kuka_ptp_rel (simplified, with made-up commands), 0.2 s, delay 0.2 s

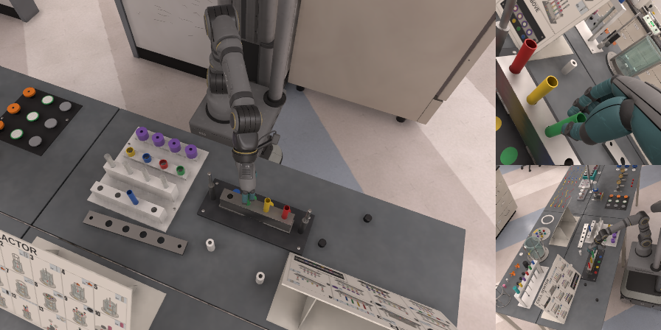R joints -20 3 15 100 -12 44 21, 442 250 133, -4 0 -100, 94 34 -3, 9, tips 14 32 105, 19 53 104, 3 53 103. Torso joints 377. Base. Camera 830 388 990, -47 -17 -86, -38 93 2

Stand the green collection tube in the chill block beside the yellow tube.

PTP_REL {A1 0.04, A2 0.05, A3 -0.02, A4 -0.24, A5 0.08, A6 0.18, A7 -0.14}
GRIP(0.0)
SET_thumb({thumb_x 0.6, thumb_y -4.1, thumb_z 2.1})
SET_index({index_x -0.2, index_y 2.2, index_z 0.6})
SET_middle({middle_x -0.5, middle_y 2.4, middle_z 1.3})
